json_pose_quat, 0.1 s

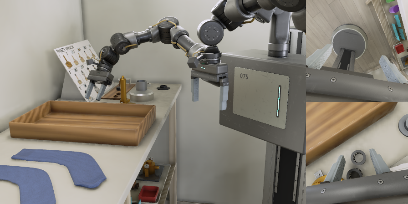R 396 -695 62, 56 22 -80, 37 -93 0, 57. L 313 -43 169, 0 0 -100, 0 -100 0, 110. Base. Camera 1045 721 468, -55 -79 -27, -82 57 -2
{"right": {"position": [0.396, -0.695, 0.062], "rotation": [0.060, -0.932, -0.177, -0.311], "gripper": 0.057}, "left": {"position": [0.313, -0.043, 0.169], "rotation": [0.000, -1.000, -0.001, 0.000], "gripper": 0.110}, "base": [0.000, 0.000, 0.000]}

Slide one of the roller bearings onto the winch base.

{"right": {"position": [0.394, -0.696, 0.059], "rotation": [0.065, -0.929, -0.186, -0.313]}, "left": {"position": [0.314, -0.043, 0.169]}}
